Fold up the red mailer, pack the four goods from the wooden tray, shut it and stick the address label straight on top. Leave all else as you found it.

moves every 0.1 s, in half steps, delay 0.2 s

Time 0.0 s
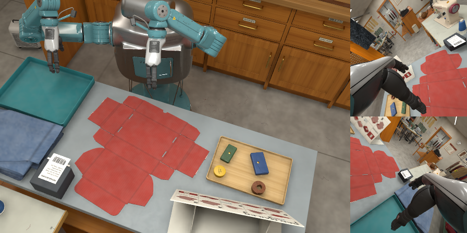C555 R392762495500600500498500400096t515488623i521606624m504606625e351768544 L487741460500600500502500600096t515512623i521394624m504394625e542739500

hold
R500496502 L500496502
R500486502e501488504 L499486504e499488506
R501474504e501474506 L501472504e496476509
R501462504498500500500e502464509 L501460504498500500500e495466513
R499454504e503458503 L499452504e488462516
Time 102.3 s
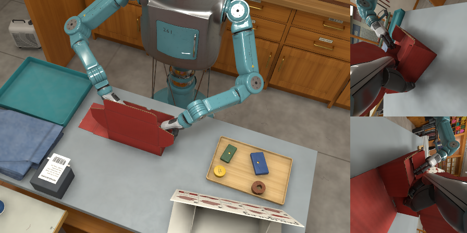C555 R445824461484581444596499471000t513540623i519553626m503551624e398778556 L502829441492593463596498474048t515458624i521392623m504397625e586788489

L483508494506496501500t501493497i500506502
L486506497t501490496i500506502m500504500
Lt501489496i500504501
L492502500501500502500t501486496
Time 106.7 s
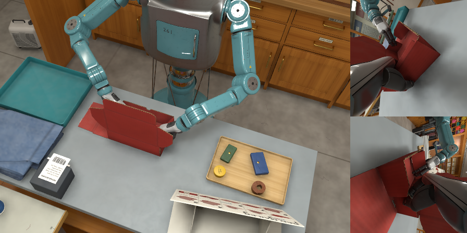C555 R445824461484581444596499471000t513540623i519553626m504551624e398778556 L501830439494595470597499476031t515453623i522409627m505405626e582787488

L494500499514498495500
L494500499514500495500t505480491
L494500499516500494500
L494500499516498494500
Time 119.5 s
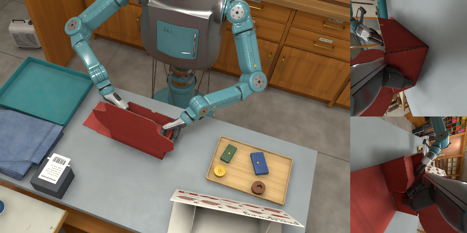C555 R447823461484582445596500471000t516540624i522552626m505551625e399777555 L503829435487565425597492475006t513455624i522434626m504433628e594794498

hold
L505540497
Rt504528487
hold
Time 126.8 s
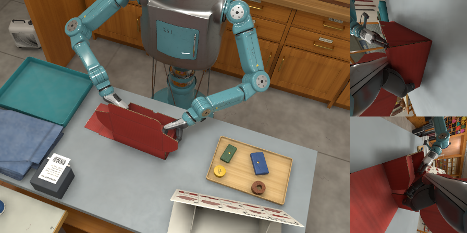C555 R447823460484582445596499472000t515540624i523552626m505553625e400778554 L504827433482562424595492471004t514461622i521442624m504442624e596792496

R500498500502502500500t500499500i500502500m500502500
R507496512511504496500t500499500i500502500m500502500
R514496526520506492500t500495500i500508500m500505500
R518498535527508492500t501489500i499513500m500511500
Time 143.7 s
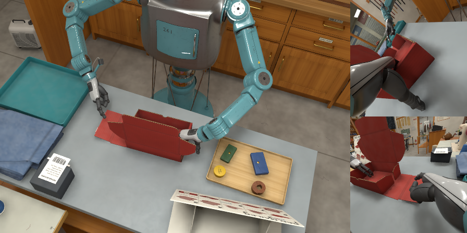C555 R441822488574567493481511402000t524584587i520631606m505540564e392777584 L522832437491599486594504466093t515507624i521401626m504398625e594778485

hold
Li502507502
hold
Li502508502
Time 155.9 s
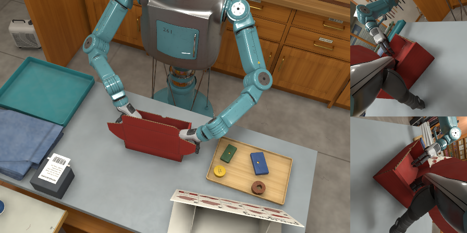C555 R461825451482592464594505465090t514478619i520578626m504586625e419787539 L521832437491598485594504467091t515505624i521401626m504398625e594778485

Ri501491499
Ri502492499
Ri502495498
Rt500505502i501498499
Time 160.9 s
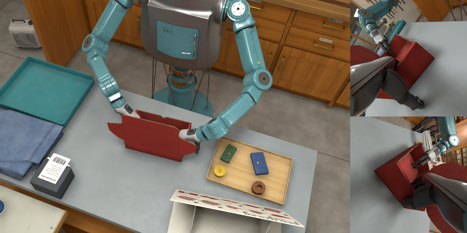C555 R460825450483591463594504467023t515541625i522579625m504577626e419787539 L521832437491598485594504467090t515505624i521401626m504398625e593778485

Rt502520490i499485497m500491497
Rt503525488i500482497m500490497 Lt501498501
Rt503522489i500484497 Lt501498501
R500502498
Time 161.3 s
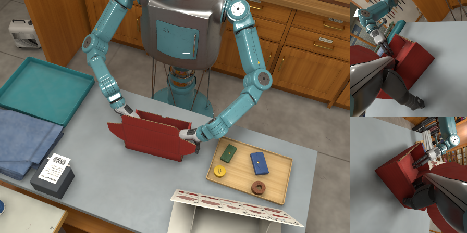C555 R460825450483591463594504467015t515544623i521575625m504574625e419787539 L521832437491599485594504466090t516505624i521401626m504398625e593778485

Rt503522489i499485497m500492498 Lt501499500
Rm500492498
Lt502499500
hold
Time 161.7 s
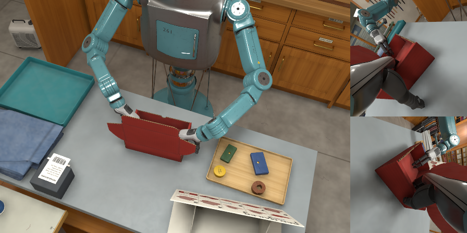C555 R460825450483591463594504467013t515545623i521573625m504573625e419787539 L521832437491599485594504466089t516504624i521402626m504398625e593778485

hold
R503504497
hold
R503506495
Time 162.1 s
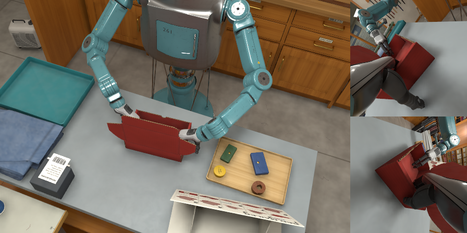C555 R460826450483591463594504467011t515545622i521571625m504571624e419787539 L521832437491598485594504466089t516504624i521402626m504398625e593778485

R503508495500498500500 Li503512502
R504512493
R502516490
R503518488
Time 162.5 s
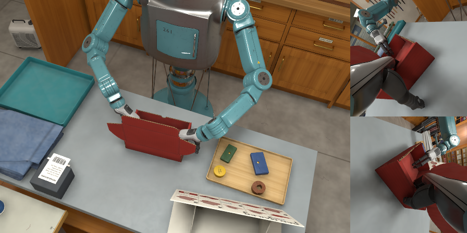C555 R460826450484591462595504468011t515545622i521571625m504571624e419787539 L521832437491598485594504467089t516504624i521402626m504398625e593778485

R503522486500500498500 Lt502499500
R505524489
R504526491t503523489i500487497m500494499 Li503511502
Lt502499501
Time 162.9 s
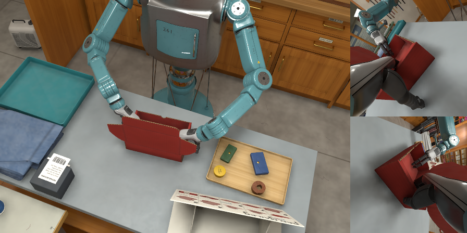C555 R460826449485591461595502468011t515545623i521570624m504571624e420787538 L521832437491598485594504467089t517504624i521403626m504398625e593778485

hold
hold
Lt501500500
hold
R502524492i500492499m500496501
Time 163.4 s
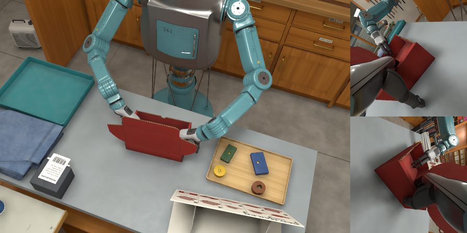C555 R460826449485591461595502468011t515544623i521569624m504570624e420787538 L521832437491598485594504467088t517504624i521403627m504398625e593778485

Ri501493501m500493502
Rm500493501
Li504510502
Li504509502
Ri500493499
hold
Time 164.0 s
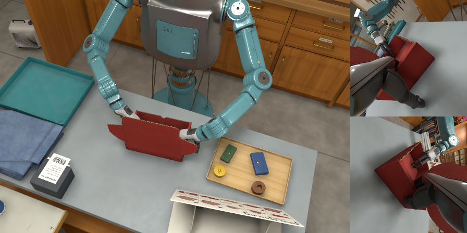C555 R460826449485591461595501468011t515544623i522570626m504570627e420787538 L521832437491598485594504467088t517504624i521404627m504398625e593778485

Ri501493500 Li504508501
Li504507501
Li504506501
hold
Li504506501
hold
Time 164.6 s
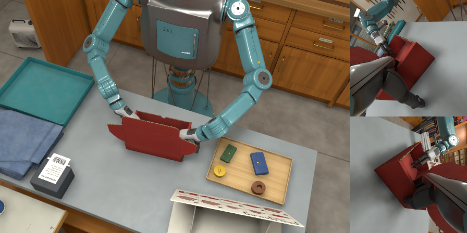C555 R460826449485591461595501468011t515544623i524570628m504570627e420787538 L521832437491598485594504467088t517503624i521403626m504398625e593778485

Rt503520491i499492498m500496498 Lt500500499
R502518492t501505498i497483495m501493497 Lt500500499
R502506492t502515493i497477492m501489496 Lt500499500
R502502492495500503500t504523489i497472491m501487496 Lt500499501
R501500494482498506500t504526487i498478493m500492498
R502502499473496508500i499485495m500495498 Li504508502
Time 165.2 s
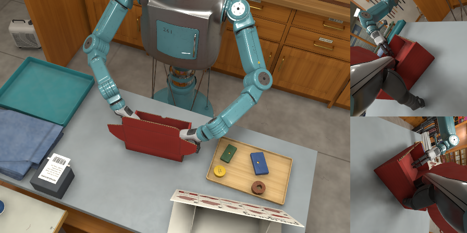C555 R461826448484590460595502468004t515543623i521561625m504563624e420787538 L521832437491599485594503467088t517503624i521402626m504398625e594778485

R502504499471494508500 Lt499500500
R503504497470494507500
R503504497470496507500t503525487
R503504497469496509500
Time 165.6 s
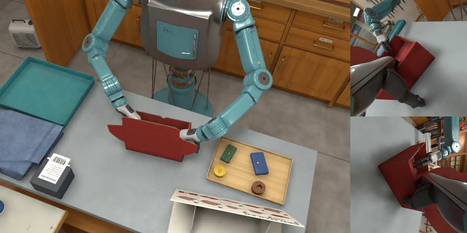C555 R461826448481580442596502471004t516543623i522561625m504563624e418791545 L521832437491598485594503467088t518503624i521402627m504398625e594778485

R503506497469494509500 Li504507501
R503504497476496507500 Li504506501
R503502497487498503500
Li504505501
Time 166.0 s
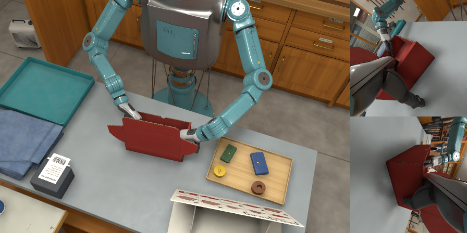C555 R461826448479566427596502474004t516543623i522561626m504563624e417795551 L521832437491598485594503467088t517503624i521403626m504398625e594778485

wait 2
R503504495t501521490i499487496m500497499
R503506495t500517492i499490497m500498499 Lt498500500
R501512494t500514494i499492498m500499500
R501518494500498500500t500512495i499494498m500499500
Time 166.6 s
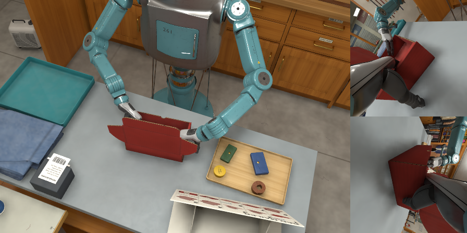C555 R461826448479564426597502474004t515543623i522561626m504563624e417795552 L521832437491598485594503467088t517503624i521402626m504398625e594778485

R501524494t500511496m500501500
R500530492t500510497i499495499 Li504506502
R500536492501498502500t501509497i500496499
R497540493t503509497i499493498 Li504507501
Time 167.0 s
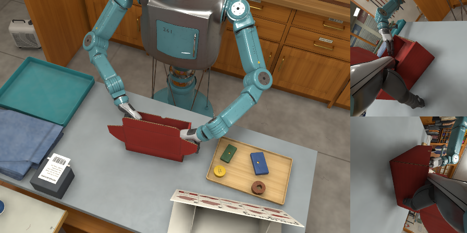C555 R461827448480564426597501474006t513541623i522561625m504563624e417795552 L521832437491598485594503467088t516503624i521402626m504398625e593778485

R497540493t504509497 Li504506501
Rt504509497 Li504505501
Rt504509497 Li504504501
R495536495497498503500
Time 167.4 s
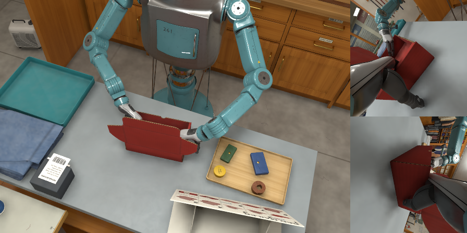C555 R461828448481565426597501475007t512539624i521559625m504564624e417794551 L521832437491598485594503467088t516503624i521402626m504398625e593778485

Lt501501500
Li505504501
Rt503507498i500497499 Lt501501500
R495530495t501502500i500499500
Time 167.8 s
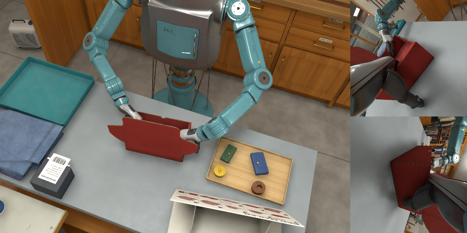C555 R461828448481565427597500475008t512539624i521558625m504564624e417794551 L522832437491598485594503467088t516503624i521402626m504398625e594778485

R495522495t500499500i500501500 Li505503501
R495504495t500499500i500501500m500502500
R495484495t500498500i500502500m500503500
R495458495496500501500t500498500i500502500m500504500
R499438498502502499500t500493500i500505500m500506501 Li504502500
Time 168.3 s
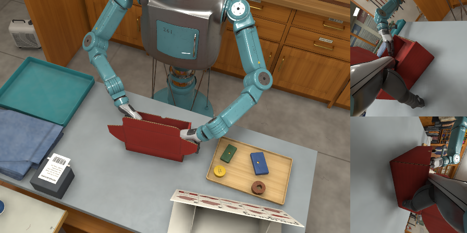C555 R461827447481565427597502476011t512537624i521561625m504565624e416794550 L521832436492599485594503467088t517503624i521401626m504398625e594778485

R508434502523512491500t502486500i500513500m500512501
R517434506543524482500t502481500i500518500m500516501 Li504502500
R521436507555530474500t502479500i500519500m500517501
R525440508560530473500t501480500i500517500m500519500 Li504503501
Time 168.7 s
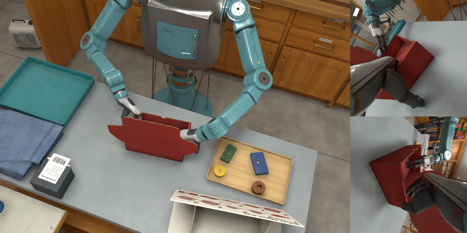C555 R463813449480577439594499467035t513524625i521573625m504577625e416789545 L521832436492599485594503467088t517503624i521401626m504398625e594778485

R530448505558532473500t501481500i500517500m500519500
R539456501552538471500t501485500 Li504504501
R563478492537550474500m500506500 Li503505501
R589498482524562477500m500499500
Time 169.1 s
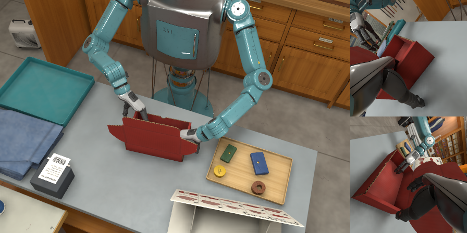C555 R469802452489597480583497444080t515501625i521594626m504599626e423781531 L522832436492599485594503467088t517503624i521401626m504398625e594778485

R602512477515568479500t500499500m500497500 Li503506502
R596512478510566482500m500496500 Li503506502
R561510486505542489500 Li503507502
R522506493
